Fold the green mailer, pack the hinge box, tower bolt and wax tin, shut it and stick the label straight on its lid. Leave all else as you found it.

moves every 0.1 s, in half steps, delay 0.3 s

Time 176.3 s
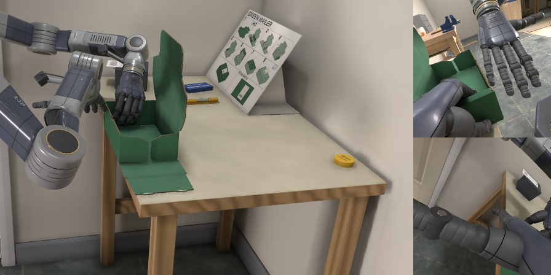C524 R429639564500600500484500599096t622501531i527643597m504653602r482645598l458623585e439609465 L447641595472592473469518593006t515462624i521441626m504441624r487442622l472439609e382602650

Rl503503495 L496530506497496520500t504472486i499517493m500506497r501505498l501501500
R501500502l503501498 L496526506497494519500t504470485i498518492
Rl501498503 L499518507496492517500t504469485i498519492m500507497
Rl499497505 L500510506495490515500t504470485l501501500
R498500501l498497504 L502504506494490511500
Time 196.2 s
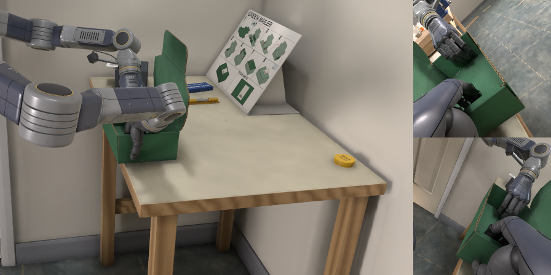C524 R465640541483597515468480593021t515534623i521569625m504570625r487571621l472569610e439585450 L455643595502600497470504595063t515492625i520416625m504413625r488414622l473415610e379599653

R501490497510502504500t503520492i499486496m500493498r500497500l500497499 Li502497500
R502490499508502503500t503521491i499486496l500497500 L489530504511504506500i502496500
R502490499t504522491m500494498r500497500
Rt504524490i500486496m500494498r500497499l500497500 Lm500507500
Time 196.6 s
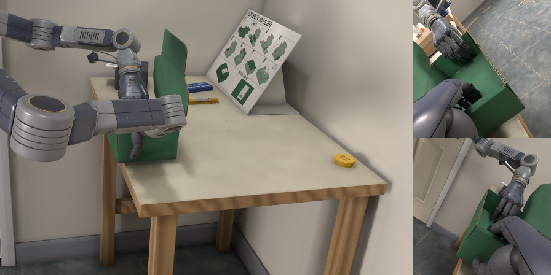C524 R465639541480595525470470591014t515537622i521566625m504567625r487569621l472568609e436589448 L455643595502600497470504595062t515492625i521416626m505414625r488414622l473415610e379600653

Rt504525489m500493498r500497499l500496500 Li503496500
Rt504527488i499485495r500497499 Ll499497499
Rt504528487i499485495m500493498
Ri499485495l500496499 Li503496501m499506501
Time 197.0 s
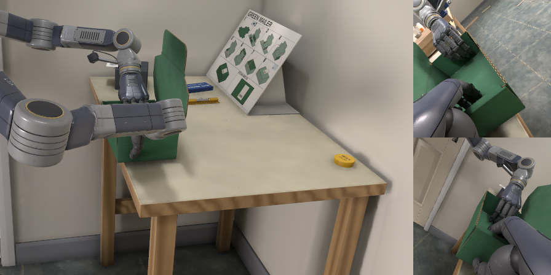C524 R465639541480594526470469590012t515537623i521564625m504565624r487566621l472567609e436589448 L455643595502600497471504595061t515492625i521416625m505415625r488414622l473414610e379599652

hold
Lm499505501
hold
Lm500504501
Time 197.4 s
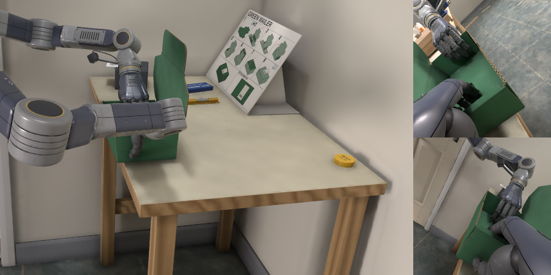C524 R465639541480595526470469590010t515538623i521562625m504563625r487564620l472565609e436589448 L455643595502600497470503595061t515492625i521415625m504416625r488414622l473415610e379599653

hold
R503492501500502504500
R503494501496502510500 Lm500503501
R503496503491502514500t505530486i499486495m500494498r500498500
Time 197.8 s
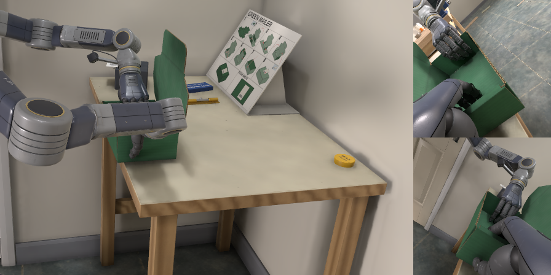C524 R465639541480595526470469590010t515538623i521561625m504562624r487564620l472565609e436589448 L455643595502600497471503596061t515492625i521414625m504416625r488414622l473415610e379599653

R503496503486502519500 Li502498500
R504496505485500521500 Lm499502501
R504496505485500521500t506531485i500485495m500493498l498498500
R503498503487502520500e522486532
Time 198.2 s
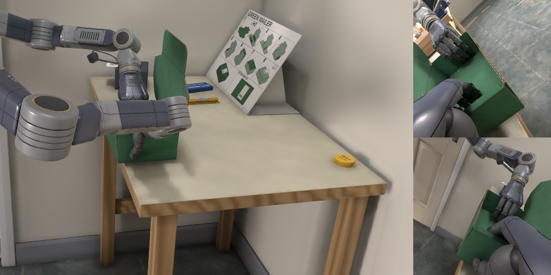C524 R465639541472594518472474592009t515538623i521561625m504562624r487563621l473565609e440587452 L455643595502600497471503596062t515492625i521414626m504416625r488414622l473415610e379599652

R501498502491502516500
R501500502496504512500 L493528503i502499501m500501502
hold
Rt507533484m501495498r500498500l499498500 Li501500501
